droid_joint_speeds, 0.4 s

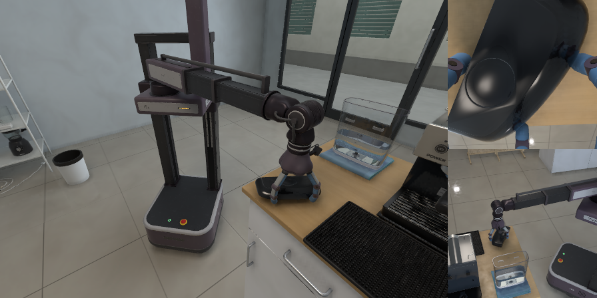R joints -49 156 193 0 -90 38, 564 599 27, 0 0 -100, 98 20 0, 114, tips 0 -66 147, 56 32 147, -56 32 147. Torso joints 693. Camera 1079 489 482, -84 -15 -52, -17 99 -2

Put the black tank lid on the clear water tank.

[0.00, 0.000, 0.000, 0.00, 0.00, 0.00, 0.37, 0.000, 0.024, 0.002, -0.033, -0.017, 0.002, 0.032, -0.017, 0.002, 0.000]
